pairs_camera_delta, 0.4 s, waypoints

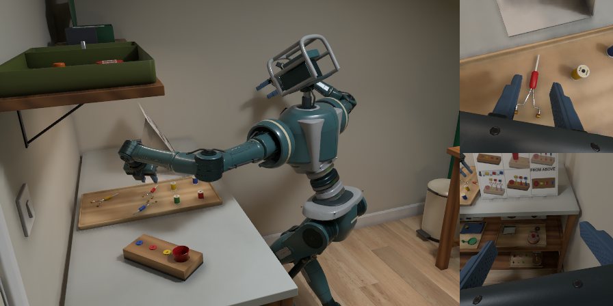R 174 -313 1989, -84 53 -12, -40 -46 79, 110. L -308 101 1487, 14 52 85, 98 4 -19, 38. Base. Camera 1536, -4 -93 -36

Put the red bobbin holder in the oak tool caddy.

R: position x=+0 y=+0 z=+0 | L: position x=+6 y=+35 z=+36 grip=-13 | base forward=+0 left=+0 turn_left=+0.0
